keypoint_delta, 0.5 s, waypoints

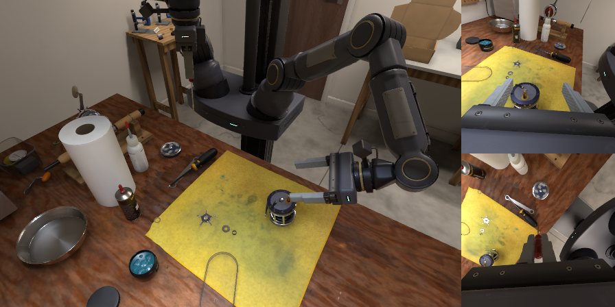R -109 309 638, -3 100 -4, -11 4 99, 11. L 157 457 391, -86 42 28, 28 -6 96, 89. Base. Camera 594, 0 69 73, 100 0 0

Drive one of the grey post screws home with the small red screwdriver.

R542499513508500511488499479 L535550478499514493509514481 B500500500
